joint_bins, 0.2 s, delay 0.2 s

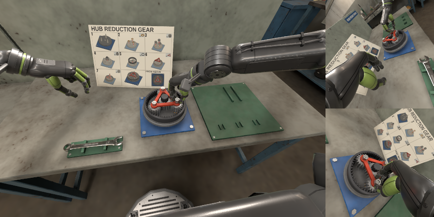R joints 122 48 -123 121 79 -43 44, 449 -127 107, -1 -1 -100, 82 58 -2, 11, tips 15 33 124, 23 59 125, 6 58 125, -10 43 56, -22 42 51. L joints 60 54 -34 97 103 -83 -33, 479 223 170, 6 -17 -98, -34 93 -18, 26, tips 15 -27 124, 23 -67 126, 6 -67 125, -10 -40 66, -21 -39 59. Torso joints 351. Base. Head -9 50. Camera 98 -11 485, 63 -10 -77, -16 -99 0

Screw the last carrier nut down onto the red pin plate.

124 102 135 127 124 72 218 0 128 128 128 128 128 128 128 128 128 128 128 128 128 128 128 128 128 128 128 128 128 128 68 128 128 128 128 128 128 128 128 128 128 128 128 128 128 128 128 128 128 128 128 128
